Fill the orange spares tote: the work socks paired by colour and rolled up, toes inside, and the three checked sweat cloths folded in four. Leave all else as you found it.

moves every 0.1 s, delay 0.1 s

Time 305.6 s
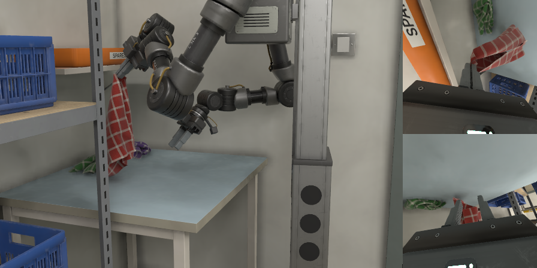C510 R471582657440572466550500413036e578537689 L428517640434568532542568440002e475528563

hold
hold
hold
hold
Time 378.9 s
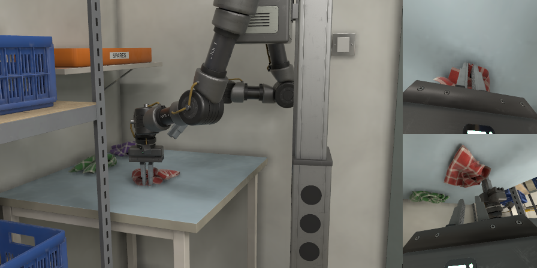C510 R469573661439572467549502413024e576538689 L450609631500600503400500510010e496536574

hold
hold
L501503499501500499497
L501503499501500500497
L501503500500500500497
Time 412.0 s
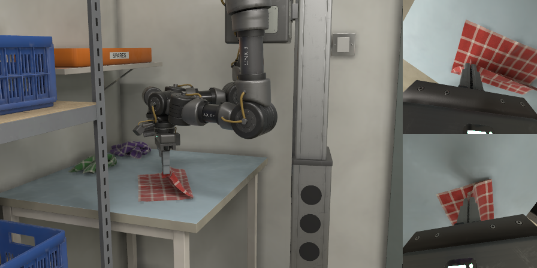C510 R459593662516599503598483513002e523537678 L466592600501600499477501597002e528541557

R484511498501500495500 L484511498500503499500
R490507499500500497500 L489507498500502499500
R494504499500500498500 L494504499
R497501499
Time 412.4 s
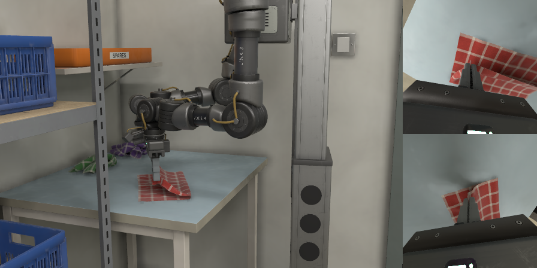C510 R453597662523597504596476513002e515534676 L460596599503600499481502598002e525541560

L500501500
R500500500
hold
L500500500
hold
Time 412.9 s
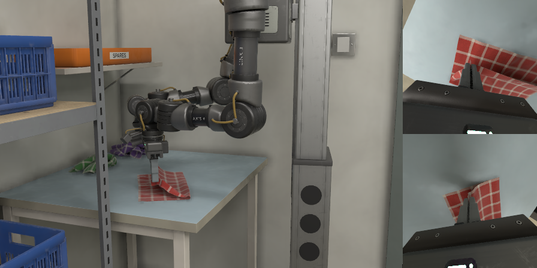C510 R452597662524597505596476513002e515534676 L460597599503600499481502598002e524541560

R499501500 L498501500500501500500
R496502500501500501500 L496502499
R492504499501500503500 L492505498500502501500
R488505499502499505500 L488507497
R486507498502499506500 L486509497500502501500
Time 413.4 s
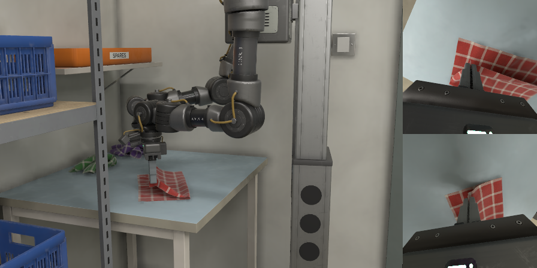C510 R450599661520598506597479513002e513533676 L457598599502600498483502599002e522541560

R486509498502500505500 L486509497501502501500
R488511498501500503500 L487511497501502501500
R489511499501500502500 L488512498501502501500
R491511499 L491512498
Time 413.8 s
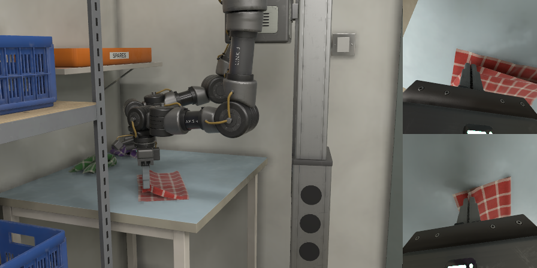C510 R445602661516598508598483513002e509531676 L452603598501600500486501599002e519541561

R493509499 L494511498500501501500
R495506499 L496507499
R497504499 L497504500
L498502500500500501500
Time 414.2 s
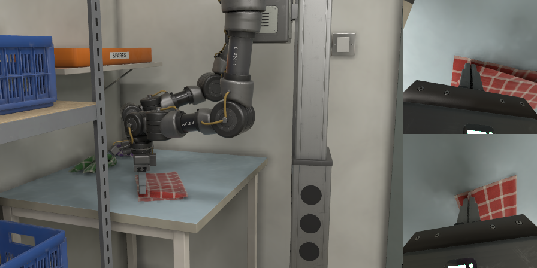C510 R442605660515598509598484512002e506530675 L450606597500600500487500599002e517541560

hold
L500500500
hold
hold
R499501500 L500503500
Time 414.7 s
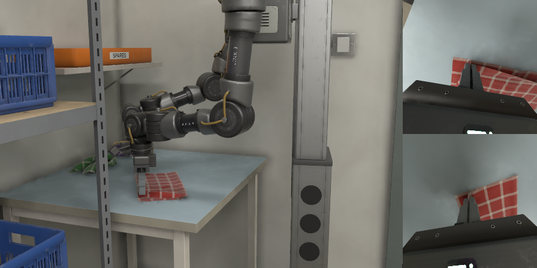C510 R442606660515598509598484512002e506530675 L449606597499600500487500599002e517541560

R497503500 L500506500
L500507500
R497502500
L500502499
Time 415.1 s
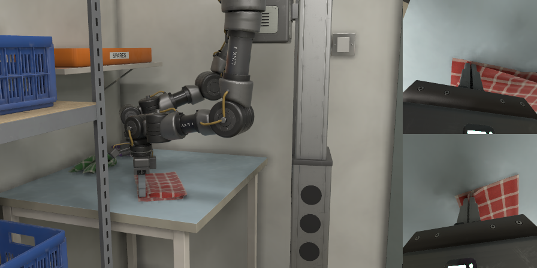C510 R441606660515598509598484513002e505529675 L449608597499600500487500599002e516541560

hold
hold
hold
R498500500500500500520 L501501492500500500538
R496500499 L502501486
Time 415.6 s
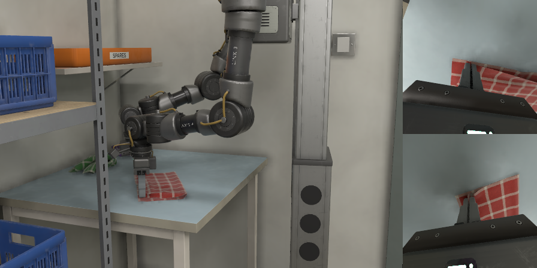C510 R441607660515598509598484513002e504528675 L449608597499600500487500599002e517541560

R496500499 L503501485
R497500500 L501500490
R498500500 L501500495
hold
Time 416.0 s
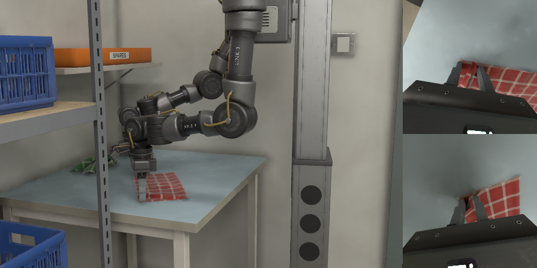C510 R440607660515598509598484512022e503528675 L450608592499600500487500599040e519541558

hold
hold
hold
hold
R494497499499500501500 L500494499
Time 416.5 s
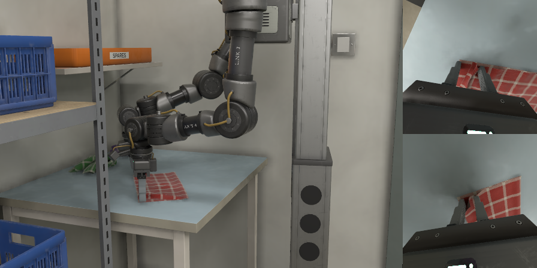C510 R440607660515598509598484513022e503527675 L450608592499600500487500599040e519541558

R488494499498500502500 L500487498
R483487500497502505500 L500478500501500501500
R486481502497505507500 L500473502501500503500
R493477504497508508500 L500471506501500503500
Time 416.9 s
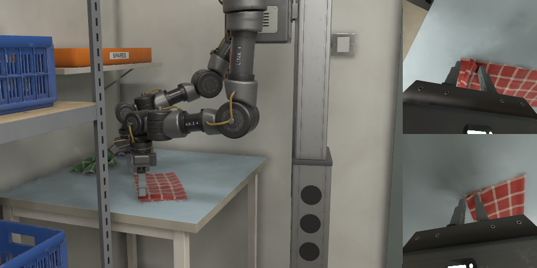C510 R434602660510599505599490510022e502527675 L450601592498600501486499599040e521541559

R503477505497511508500 L501474510501500503500
R514478506497514507500 L500480514502500502500
R522480505497516506500 L500485516
R526481505498517506500 L500487516
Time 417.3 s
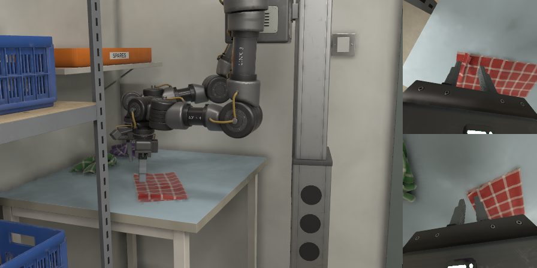C510 R438593662500600500600500493022e514534677 L450593597495600503487497599040e522541561

R526482504498517506500 L500488516500500501500
R522485503499514505500 L501490514
R517489502499511503500 L501493510
R511493502499507502500 L500495506501500500500
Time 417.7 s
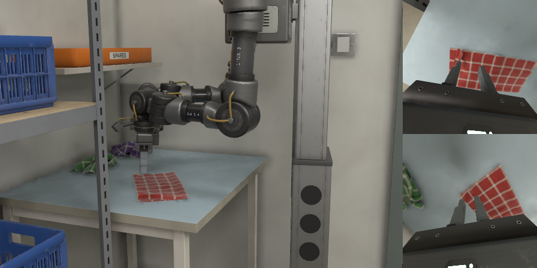C510 R447587663493600499596506474022e526538681 L450589602494600503487497599040e521541562

R506496501499504501500 L499497504
hold
hold
hold
R504500496500504500518 L499501501
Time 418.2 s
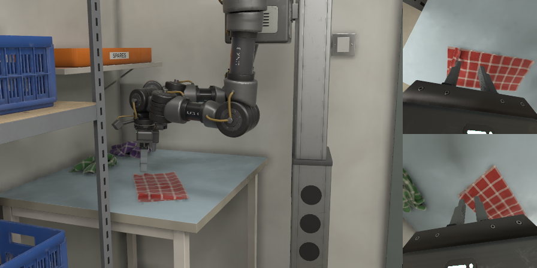C510 R448586664492600498595507470022e528539681 L450588603494600503487496599040e521541563

R508501492499508500500 L498501503
R513502486499513500500 L496501506
R515502483498517500500 L496501507
R517503480498519500500 L495502508500499499500
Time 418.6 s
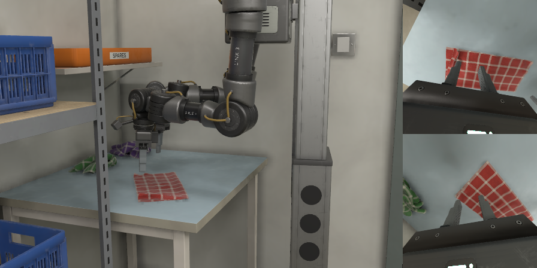C510 R453587659492600498589507456040e531539682 L449588605494600503487496599040e519541564

R518503480497519500500 L495502508
R518503480497519500500 L494502508
R518503480497519499500 L495502508
R518504480497519499500 L495503508499499499500
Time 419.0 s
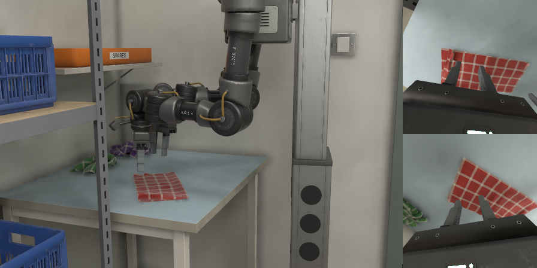C510 R459588651491600496575504434040e535540682 L447589608495600503486496599040e515541566

R517505480498519499500 L495504510
R516509480499519500500 L496508513499499497500
R515513479499519499500 L497511517500499496500
R515515479499520499500 L498513520500499495500
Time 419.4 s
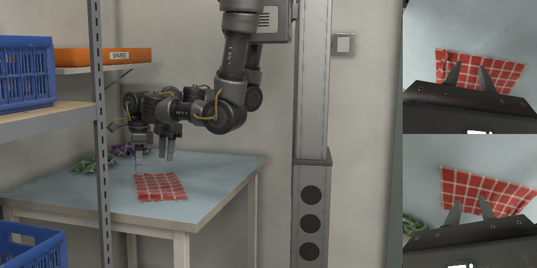C510 R466591643491600497555503417040e537540682 L445592613498600502484498599040e511540569

R515515478499520499500 L499514521500499495500
R515515478499519499500 L498514520500498495500
R515515479499518499500 L498514520500498495500
R512513483499515499500 L499511517500499496500
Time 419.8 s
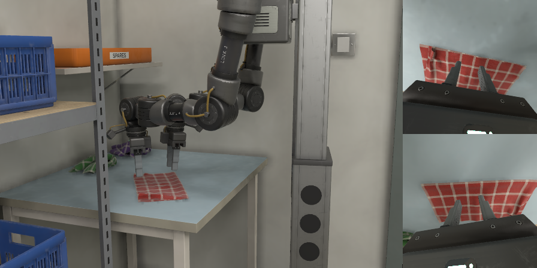C510 R472597635491600498532501405040e538540678 L445598621505600502482499598040e505538576

R510510487499512500500 L499508513500499497500
R506506492499508500500 L499505508
R504503495500505500500 L499503504
R501501498
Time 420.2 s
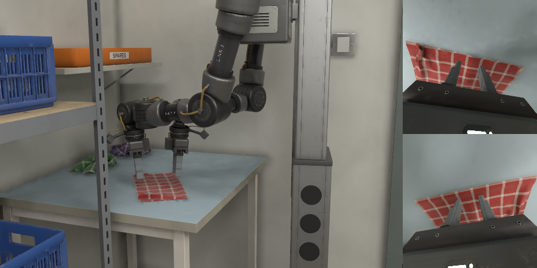C510 R475600631492600498519500402040e540540675 L444600625508600502481500598040e502537579

hold
R500500500 L500500500
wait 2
R500504499 L501504500
R500508499 L501508499
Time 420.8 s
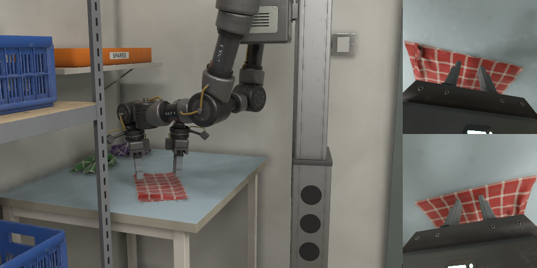C510 R475601631492600498519500402040e540540675 L444601625508600502481500598040e502537579

R499514498 L501514498
R499517498 L501517498
R500516498 L501516499
R500512499 L501512500
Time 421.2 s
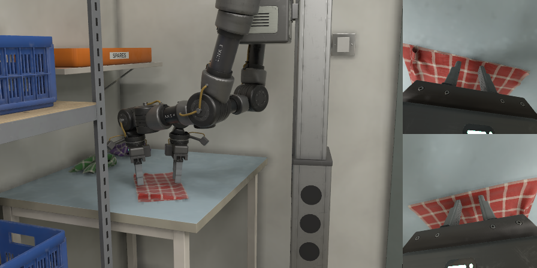C510 R474607630492600498519500402040e541540670 L445607624508600502481500598040e501536578

R500507501 L500507500
R500505501 L500504500
L500502500
hold
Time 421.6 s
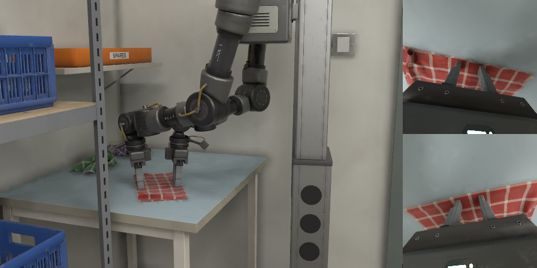C510 R474608630491600498519500402040e542540669 L445608624508600502481500598040e500536578

L500502500500500499500
hold
hold
R500503501500500500497 L500502500500500500497
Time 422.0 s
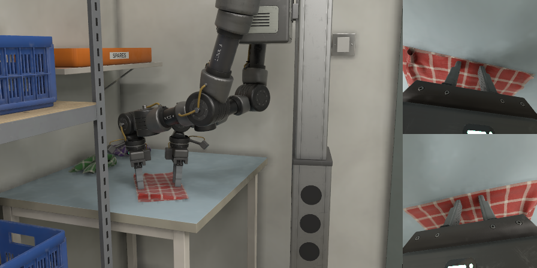C510 R474608630491600498519500402040e542540669 L445608624508600502481500598040e500536578

hold
hold
R500503501500500500497 L500502500500500499497
hold
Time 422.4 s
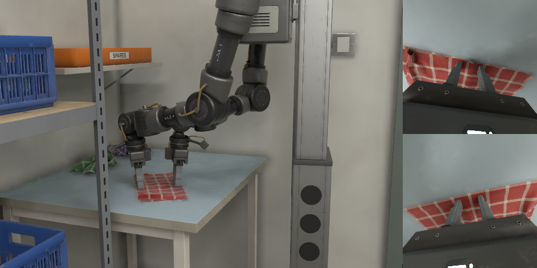C510 R474608630491600498519500402034e542540669 L445608624508600502481500598035e500536578

R501503501500500499497 L500502500500500500497
hold
R500503500500500500497 L501502500500500500497
hold
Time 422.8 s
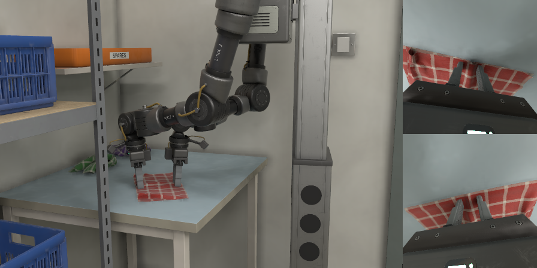C510 R474608630492600498519500402029e542540669 L445608624508600502481500598029e500536578

R500503501500500500497 L501502500500500499497
hold
R501503500500500500497 L500502500500500499497
hold
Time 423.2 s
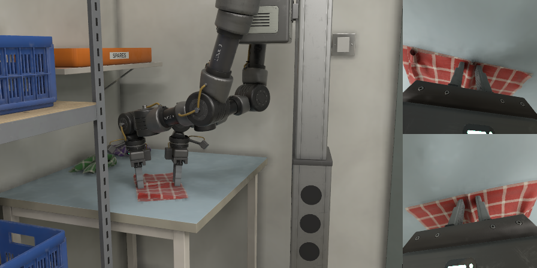C510 R474608630492600498519500402025e542540669 L445608624508600502481500598024e500536578

R501503500500500500497 L500502500500500500497
hold
R500503501500500499497 L500502499500500500497
hold
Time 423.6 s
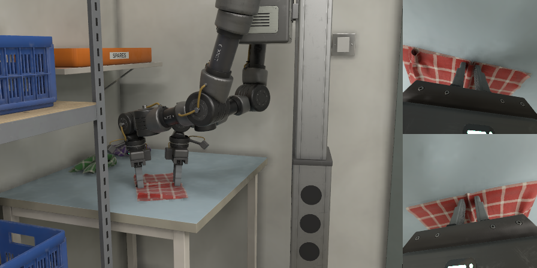C510 R474608630492600498519500402020e542540669 L445608625508600502481500598018e500536578

R500503501500500500497 L500502500500500500497
hold
R501503501500500500497 L500502500500500499497
hold
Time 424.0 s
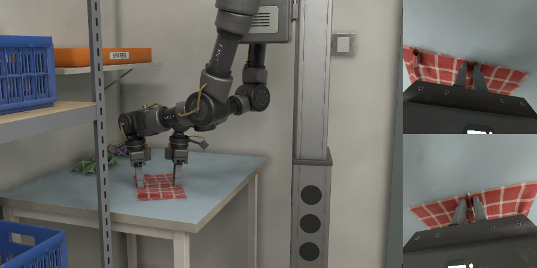C510 R474608630492600498519500402015e542540669 L445608625508600502481500598013e500536578

R501503500500500500497 L500502500500500499497
L501502499500500500500
R501503500500500500497 L501502499500500500497
hold
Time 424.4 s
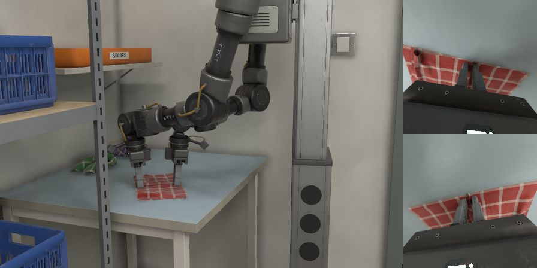C510 R474608630491600498520500402011e542540669 L445608624508600502481500598010e500536578

R500503501500501500497 L500502500
hold
R501503501500500499497
hold
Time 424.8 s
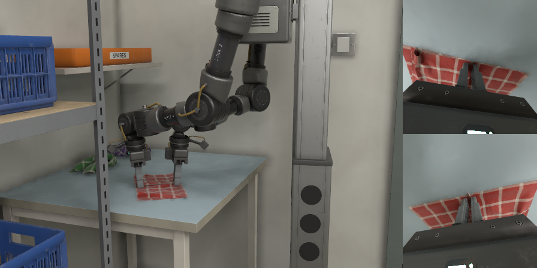C510 R474608630492600498519500402002e542540669 L445608624508600502481500598010e500536578

hold
hold
R501503500500500500497
hold
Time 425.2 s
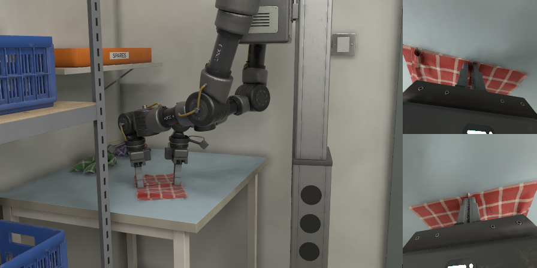C510 R474608630492600498519500402002e542540669 L445608624508600502481500598010e500536578

hold
R500501500500500500504 L500501500500500500497
R500500500 L500500500
L500499500500500500497
L500499500500500500497
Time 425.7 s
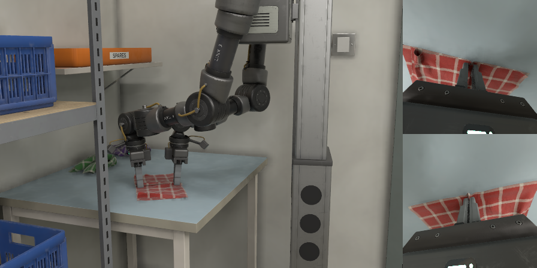C510 R474608630492600498519500402002e542540669 L445608624508600502481500598010e500536578

L500500500500500500497
L501500500500500500497
hold
L500500500
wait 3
Le503500503
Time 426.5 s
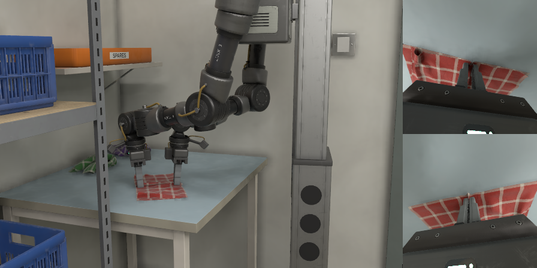C510 R474608630492600498519500402002e542540669 L445608624508600502481500598009e500536578

hold
hold
Le503500503
Re498502511
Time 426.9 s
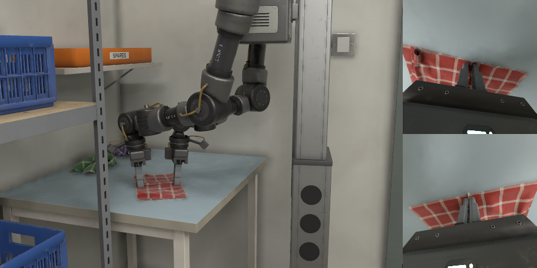C510 R474608630492600498519500402002e542540669 L445608624508600502481500598009e501536579

Re496503519
Re495502521
R500500501e496501516
Re495501514
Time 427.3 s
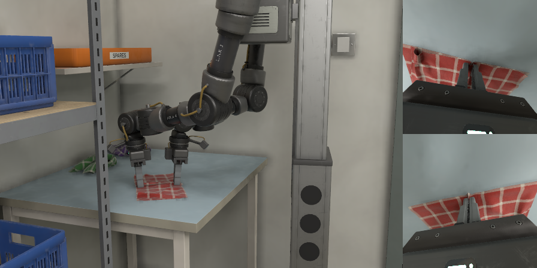C510 R474608630492600498519500402002e540540676 L445608625508600502481500598009e502536579

Re493500513
Re491500511
Re490499509
Re489499508
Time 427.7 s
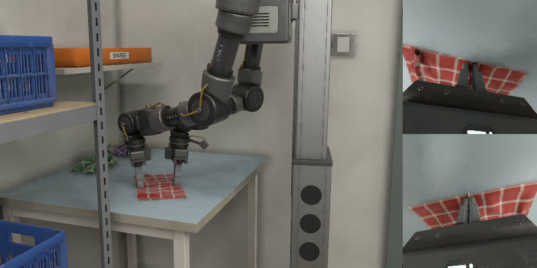C510 R474608630491600498519500402002e537540681 L445608624508600502481500598009e502536579

Re486498508
Re484497507
Re482496507
Re480495506
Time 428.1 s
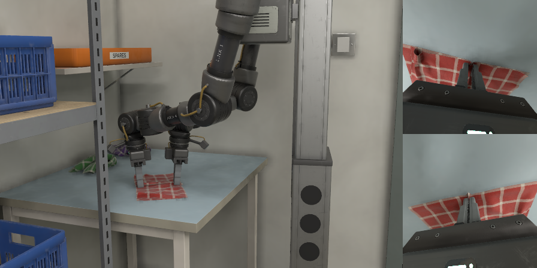C510 R474608630491600498519500402002e532540684 L445608624508600502481500598009e502536579

Re477494506
Re474493506
Re472491506
Re469489507
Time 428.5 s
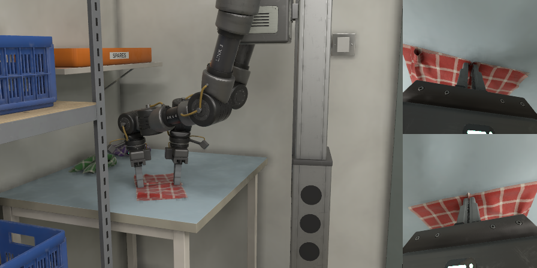C510 R474608630491600498519500402002e521537687 L445608624508600502481500598009e502536579

R500500499e467487507
Re465485507
Re464482506
R500498500e467482505 L500498500
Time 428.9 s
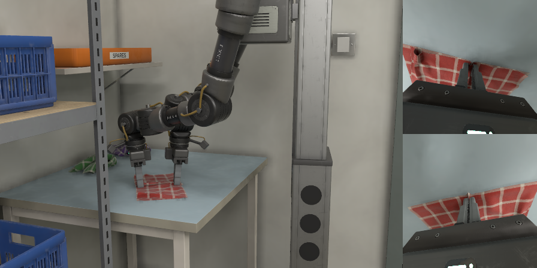C510 R474608630491600498519500402002e511533690 L445608624508600502481500598009e502536579

R500493501e479489501 L500493500
R501486500e492496498 L501486500
R501478499501500500500 L501478499501500500500
R499471497e489493492 L501472500
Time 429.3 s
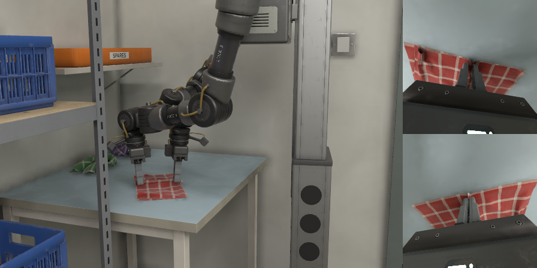C510 R474603630492600498519500402002e502528690 L445603624508600502481499598009e503537579

R499469497e462474497 L500470500501500500500
R498470500501500500500e444458501 L499470500
R499471505502498500500e443452502 L499471500501498499500
R499471506502496500500e451453500 L500471500502496499500
